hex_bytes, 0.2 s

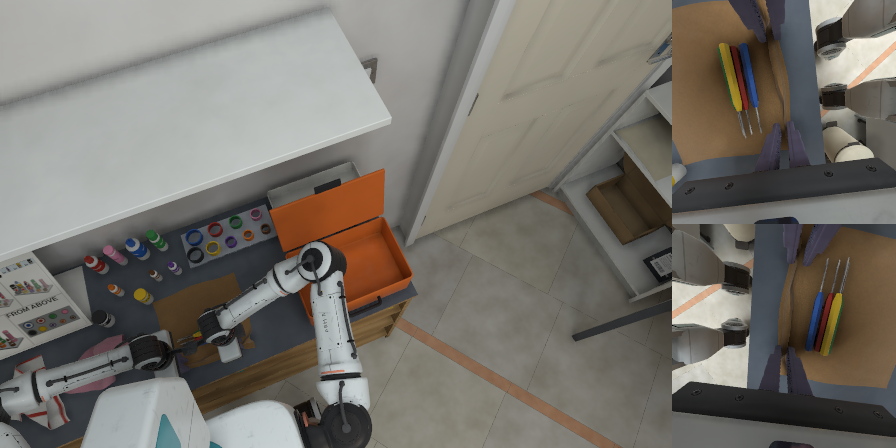R -282 1268 192, 1 100 -1, -36 1 93, 11. L -427 1268 136, 1 100 0, 36 -1 -93, 12. Base. Camera 1281, 0 91 40, 100 1 0

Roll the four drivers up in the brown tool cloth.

7FE819800800800800F068077DD8007EF7FA803EF7800800800
